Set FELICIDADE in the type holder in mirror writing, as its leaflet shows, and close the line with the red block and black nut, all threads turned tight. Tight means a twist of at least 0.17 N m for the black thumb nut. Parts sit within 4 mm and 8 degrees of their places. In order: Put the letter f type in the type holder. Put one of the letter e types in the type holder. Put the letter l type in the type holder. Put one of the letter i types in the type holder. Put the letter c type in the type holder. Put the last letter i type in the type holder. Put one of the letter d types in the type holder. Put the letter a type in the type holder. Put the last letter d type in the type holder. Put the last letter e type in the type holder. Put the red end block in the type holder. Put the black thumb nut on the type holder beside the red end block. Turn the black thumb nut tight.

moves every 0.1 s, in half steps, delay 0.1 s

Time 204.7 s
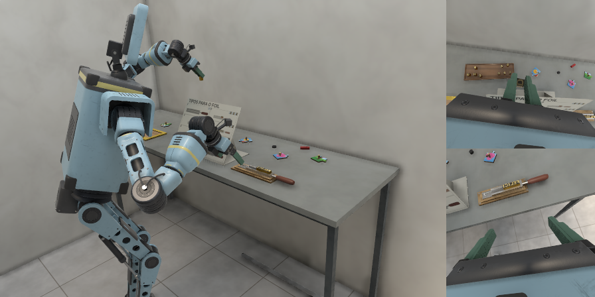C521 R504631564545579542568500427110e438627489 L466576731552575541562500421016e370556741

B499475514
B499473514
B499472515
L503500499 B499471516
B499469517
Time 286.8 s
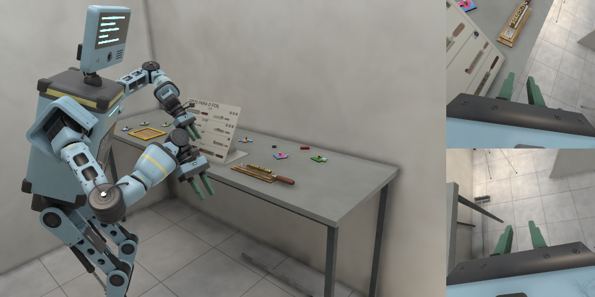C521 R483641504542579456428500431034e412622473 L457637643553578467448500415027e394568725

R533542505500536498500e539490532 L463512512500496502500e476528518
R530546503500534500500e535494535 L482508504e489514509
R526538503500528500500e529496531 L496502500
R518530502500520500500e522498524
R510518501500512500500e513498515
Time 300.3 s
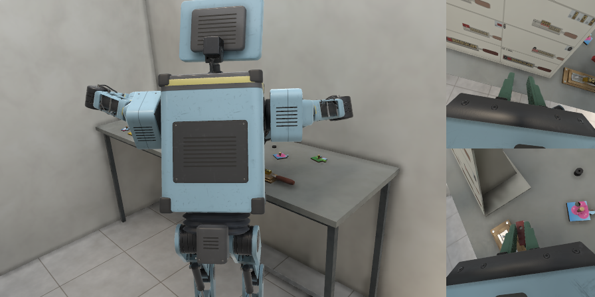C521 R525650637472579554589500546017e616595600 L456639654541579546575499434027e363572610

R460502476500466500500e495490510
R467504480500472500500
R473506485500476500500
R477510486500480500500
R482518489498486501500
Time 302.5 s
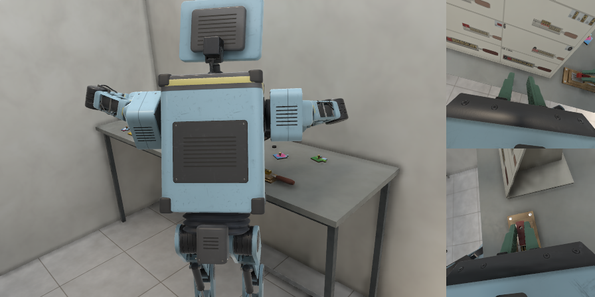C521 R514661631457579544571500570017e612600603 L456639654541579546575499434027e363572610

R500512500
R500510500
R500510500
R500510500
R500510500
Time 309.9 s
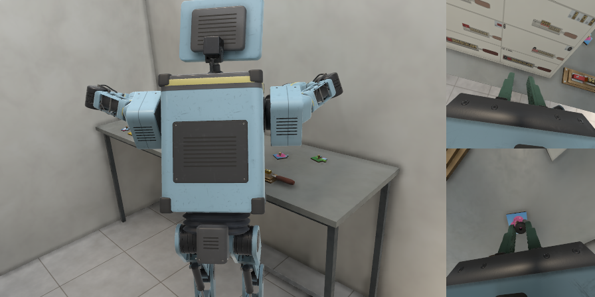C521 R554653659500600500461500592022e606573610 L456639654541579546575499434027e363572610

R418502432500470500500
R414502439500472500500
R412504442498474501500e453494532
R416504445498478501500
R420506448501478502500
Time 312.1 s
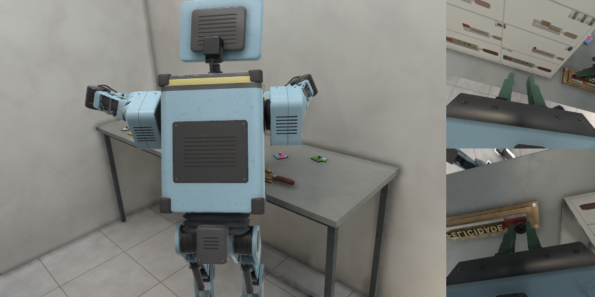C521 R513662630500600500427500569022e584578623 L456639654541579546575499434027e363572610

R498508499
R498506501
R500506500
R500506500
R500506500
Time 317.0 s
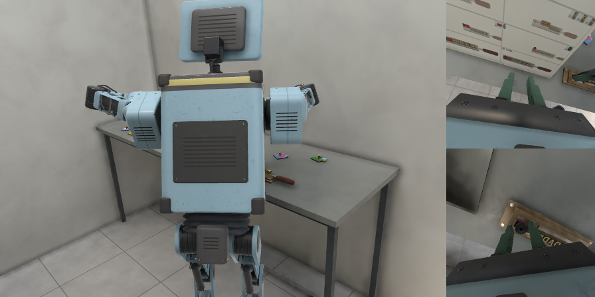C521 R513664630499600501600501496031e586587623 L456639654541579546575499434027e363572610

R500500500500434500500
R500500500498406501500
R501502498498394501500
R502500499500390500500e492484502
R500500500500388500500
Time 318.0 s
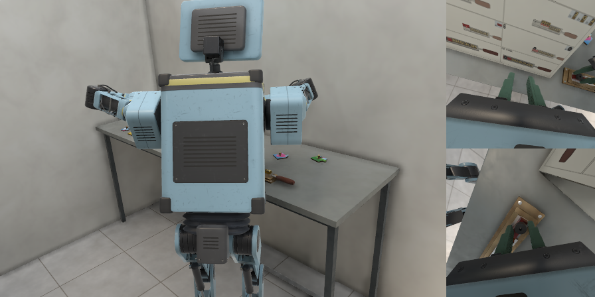C521 R513664630499600500477500597031e584580623 L456639654541579546575499434027e363571610

R500500500500390500500
R500500500498390501500e492488502
R500500500498390501500
R500500500500390500500
R500500500500390500500
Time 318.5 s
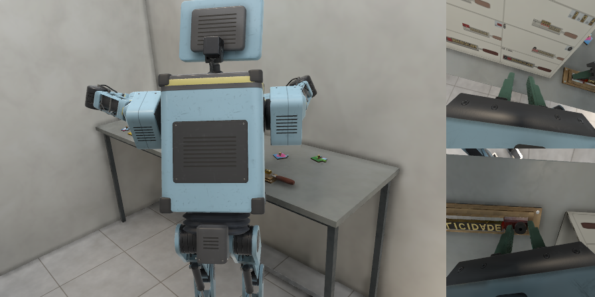C521 R513664630500600500405500532031e583578624 L456639654541579546575499434027e363571610

R501500502500390500500e494488502
R501500502498390501500
R500498500498390501500
R500500500500390500500
R500500500500398500500e496490501
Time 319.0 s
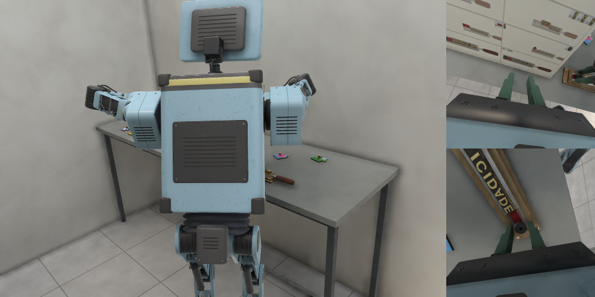C521 R513664630500600500424500436031e582576624 L456639654541579546575499434027e363572610

R500500500500436500500
R500500500500476500500
hold
R500500500500500500483
hold
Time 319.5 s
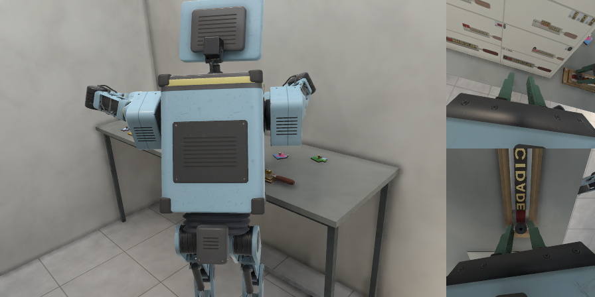C521 R513664630500600500445500416027e581575624 L456639654541579546575499434027e363572610

hold
R500500500
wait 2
R500500500500546500500
R500500500500590500500
R500500500500608500500e500504500
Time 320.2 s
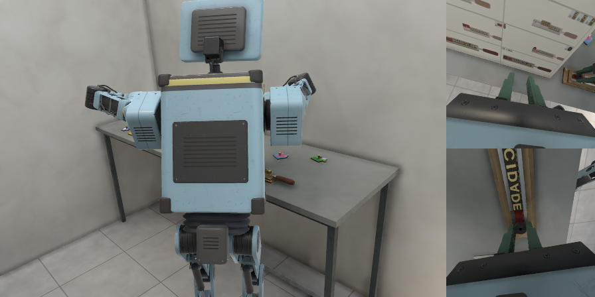C521 R513664630500600500421500438023e582577624 L456639654541579546575499434027e363572610

R500500500500610500500
R500500500502610499500
R500500500502610499500
R500500500500610500500e502506499
R500500500500610500500
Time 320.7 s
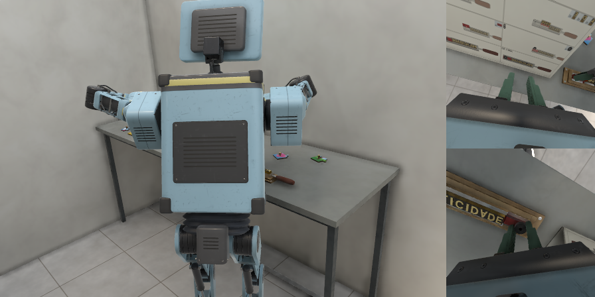C521 R513664630499600500406499534023e583578624 L456639654541579546575499434027e363572610

R498500501500610500500
R498500501500610500500e502508499
R498500501500610500500
R498500501502610499500
R498500501502610499500
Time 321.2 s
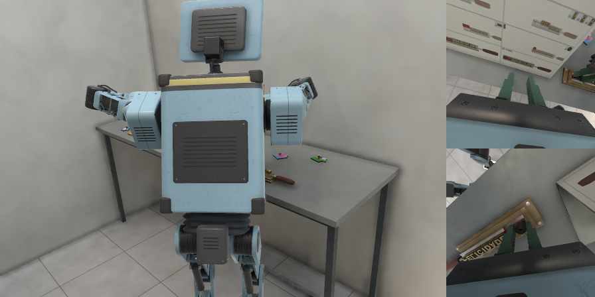C521 R513664630499600500480500598023e584581624 L456639654541579546575499434027e363572610

R498500501500610500500e504508499
R498500501500610500500
R498500501502610499500
R498500501502610499500e504510499
R498500501502608499500
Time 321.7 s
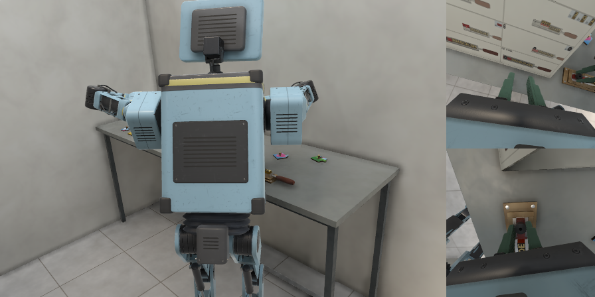C521 R513665630499600500573500569023e585584623 L456639654541579546575499434027e363572610

R498500501502610499500
R498500501502610499500e504510499
R498500501502610499500
R498500501502610499500
R498500501502610499500e503514497
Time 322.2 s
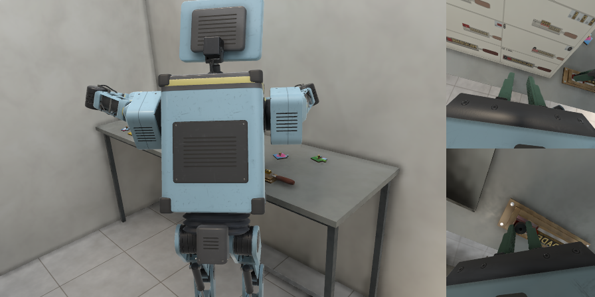C521 R513665630500600500597500474023e586588623 L456639654541579546575499434027e363572610

R498500501502610499500
R498500501500610500500e504510499
R498500501501602502510
R498500501501564502508
R500500500500524500500
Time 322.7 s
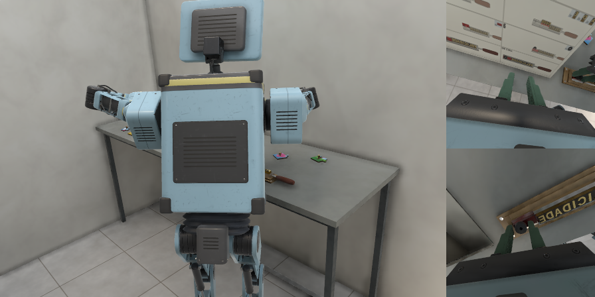C521 R513665630500600500542501409032e587591622 L456639654541579546575499434027e363572610

hold
R500500500500492500500
R500500500500454500500
R502498499500414500500
R500498500500394500500e497480503
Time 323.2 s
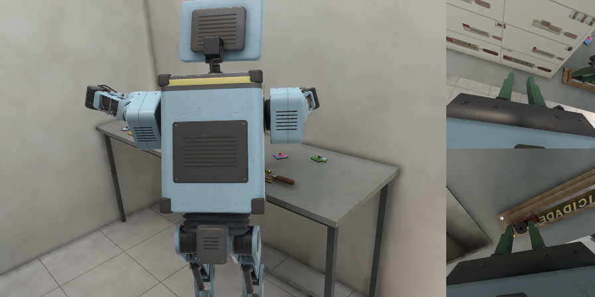C521 R513664630500600501567501426031e587590622 L456639654541579546575499434027e363572610

R500498500500390500500
R500500500499390498500
R500500500498390501500
R500500500498390501500e496484501
R502500499500390500500
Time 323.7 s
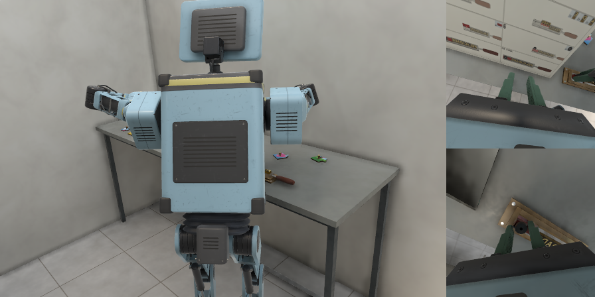C521 R513664630499600500598501518031e586586623 L456639654541579546575499434027e363572610

R500500500500390500500
R499502498500390500500e497484503
R500500500500390500500
R500498500498390501500
R500498500498390501500
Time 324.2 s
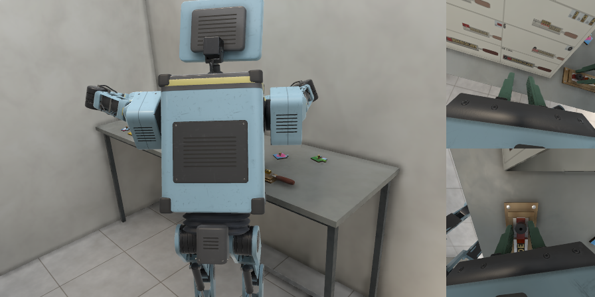C521 R513664630499600500536500593031e585582623 L456639654541579546575499434027e363572610

R500500500500390500500
R500502500500390500500e494486502
R500500500500390500500
R500500500500390500500
R502500499498390499500
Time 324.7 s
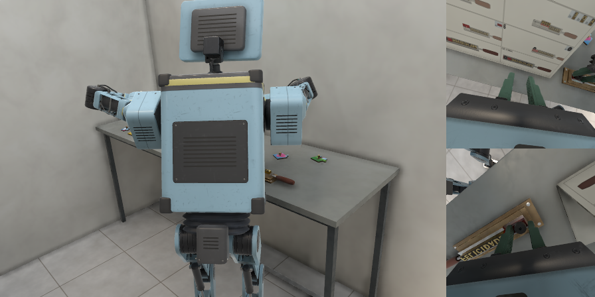C521 R513664630499600500439499580031e584580624 L456639654541579546575499434027e363572610

R500500500498390499500e492488502
R500500500500388500500
R500500500500390500500
R502500499498390501500
R501500502498390501500e494488502
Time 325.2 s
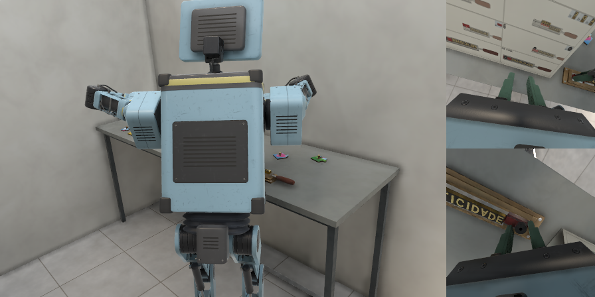C521 R513664630500600500401500490031e582578624 L456639654541579546575499434027e363571610

R501500502500390500500
R500500500500390500500
R500500500500398500500
R500500500500434500500
R500500500499476498500
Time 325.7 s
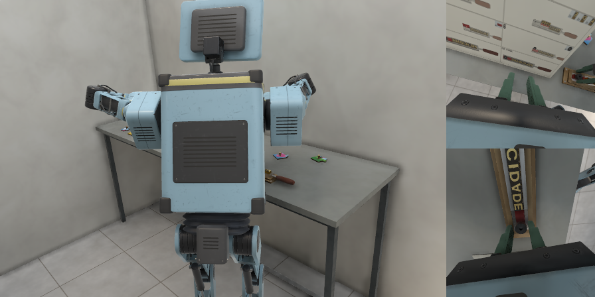C521 R513664630500600501445500417031e582576624 L456639654541579546575499434027e363572610

hold
R500500500500500500483
hold
hold
hold
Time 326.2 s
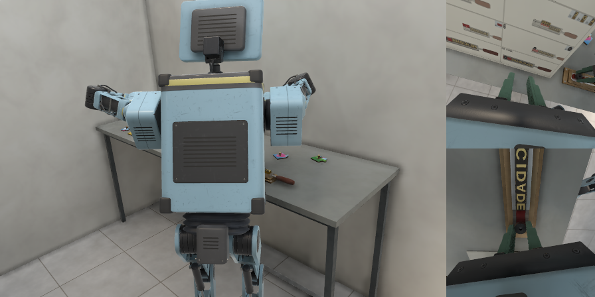C521 R513664630500600500446500416023e581576624 L456639654541579546575499434027e363572610

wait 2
R500500500500546500500e500498500
R500500500500592500500
R500500500500608500500
R500500500502610499500e504506499
R500500500502610499500
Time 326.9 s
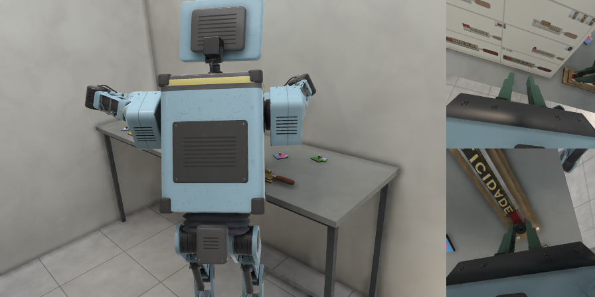C521 R513664630500600500404500473023e582577624 L456639654541579546575499434027e363571610

R500500500502610501500
R500500500502610501500e504506499
R500500500502612499500
R500500500500612500500
R500500500501610502500e504508499
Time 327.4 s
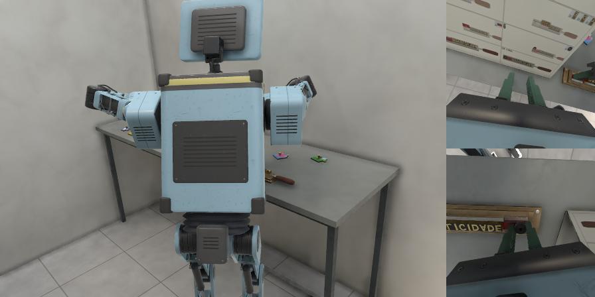C521 R513664630500600500427500568022e583579624 L456639654541579546575499434027e363571610

R500500500502610501500
R500500500502610499490
R500500500502610499500
R500500500502610499500e504508499
R500500500502610499500
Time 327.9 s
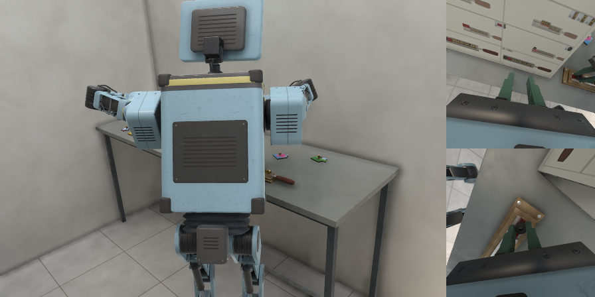C521 R513664630500600500519500598022e584582624 L456639654541579546575499434027e363572610

R500500500502610499500
R500500500502612499500e504510499
R500500500502612499500
R500500500502610499500
R500500500502608499500e502510499
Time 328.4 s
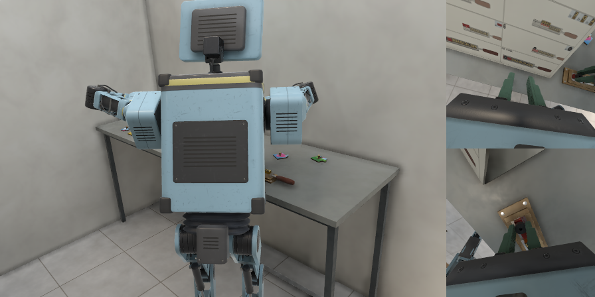C521 R513664630500600500594500535022e585586623 L456639654541579546575499434027e363572610

R499500498502610499500
R499500498502610499500
R499500498502610499500
R500500500502610499500e499510498
R500500500502610499500
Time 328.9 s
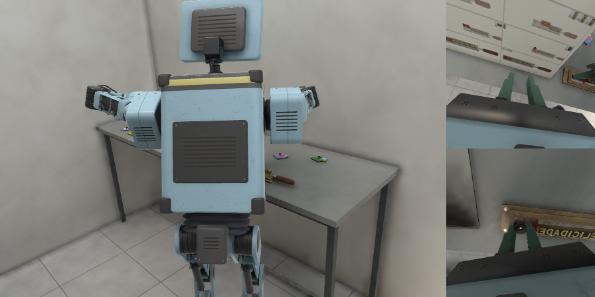C521 R513665630500600500579500438022e587589622 L456639654541579546575499434027e363572610

R498500501500602500510
R498500501500564500509
R500500500499524498500
hold
R500500500500492500500
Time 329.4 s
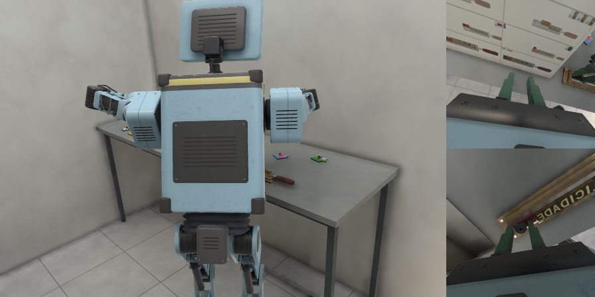C521 R513665630500600500540500408031e587592622 L456639654541579546575499434027e363572610

R500500500500454500500e497488503
R500498500500414500500
R500498500500394500500
R500498500498390501500e497482503
R500500500498390501500
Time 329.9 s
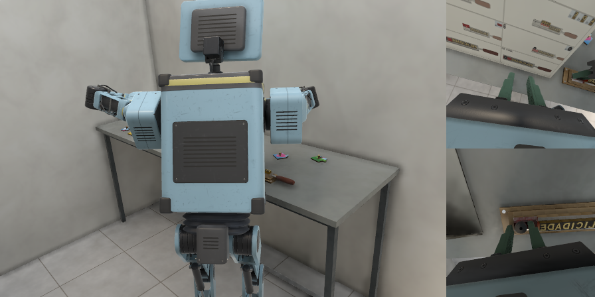C521 R513664630500600500591500459031e586588623 L456639654541579546575499434027e363572610

R500500500500390500500
R500500500500390500500e494484502
R500500500499390498500
R500500500499390498500
R502500499498390501500
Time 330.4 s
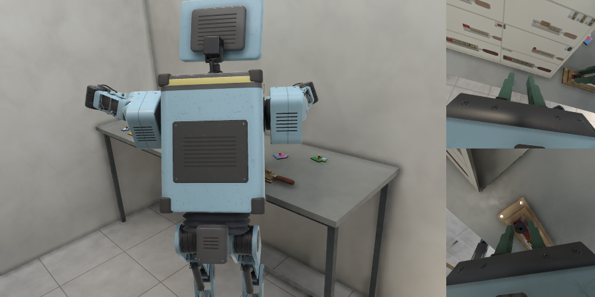C521 R513664630501600501583499555031e585585623 L456639654541579546575499434027e363571610

R500498500498390501500e496486501
R500500500498390501500
R500500500498390501500
R500500500498390501500e494486502
R500500500500390500500
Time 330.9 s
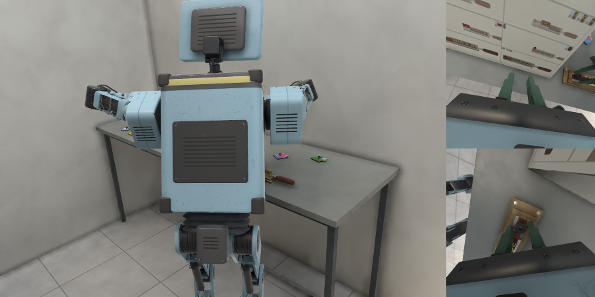C521 R513664630500600500496499600031e584581623 L456639654541579546575499434027e363571610

R500500500500390500500
R500500500498390499500
R500500500498390499500e492486502
R500500500498390501500
R500500500498390501500
